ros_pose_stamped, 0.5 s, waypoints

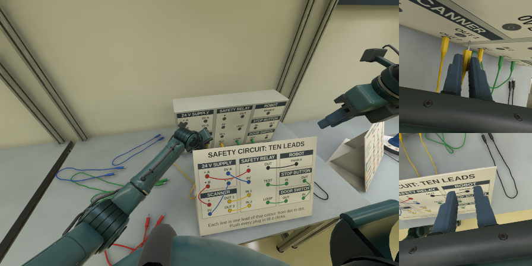R 337 -418 363, 43 0 -91, 1 -100 0, 24. L 584 -155 113, 51 -50 -70, -3 -83 56, 11. Base. Head -13 40. Camera 112 -19 586, 75 -17 -64, -22 -98 0
right_pose: {position: {x: 0.3369, y: -0.4181, z: 0.3634}, orientation: {x: 0.976, y: 0.005, z: 0.218, w: 0.001}}
right_gripper: {position: 0.0236}
left_pose: {position: {x: 0.5840, y: -0.1552, z: 0.1132}, orientation: {x: 0.920, y: 0.064, z: 0.257, w: 0.289}}
left_gripper: {position: 0.0106}
base: {forward: 0.0000, left: 0.0000, turn_left: 0.000}
head: {pan: -0.222, tilt: 0.699}

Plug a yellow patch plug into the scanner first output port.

right_pose: {position: {x: 0.3370, y: -0.4180, z: 0.3634}, orientation: {x: 0.976, y: 0.006, z: 0.218, w: 0.000}}
left_pose: {position: {x: 0.5858, y: -0.1561, z: 0.0861}, orientation: {x: 0.919, y: 0.071, z: 0.259, w: 0.288}}
left_gripper: {position: 0.0000}
base: {forward: 0.0000, left: 0.0001, turn_left: 0.000}
